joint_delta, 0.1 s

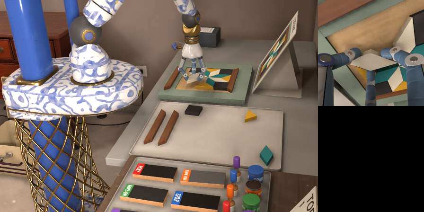R joints -35 43 14 109 -20 30 26, 364 320 856, 1 0 -100, 80 60 1, 42, tips 0 -29 146, 25 14 146, -26 15 146. Torso joints 586. Base. Camera 718 -1303 1594, -27 84 -46, 96 27 -7

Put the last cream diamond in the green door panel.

R500502501499503499501485t500502499i497500499m504498499 B500500500
